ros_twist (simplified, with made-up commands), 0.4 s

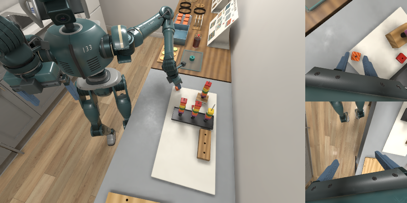R 417 -3 1292, 0 0 -100, 0 100 0, 110. L 119 524 920, -8 37 -93, 98 20 0, 41. Base. Camera 742 250 1659, -57 9 -81, 18 98 -1

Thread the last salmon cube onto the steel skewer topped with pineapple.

right_twist: {linear: {x: 0.000, y: 0.000, z: 0.000}, angular: {x: 0.00, y: 0.00, z: 0.00}}
right_gripper: {position: 0.110}
left_twist: {linear: {x: 0.001, y: 0.000, z: -0.050}, angular: {x: -0.01, y: 0.00, z: -0.03}}
left_gripper: {position: 0.041}
cmd_vel: {linear: {x: 0.000, y: 0.000}, angular: {z: 0.000}}
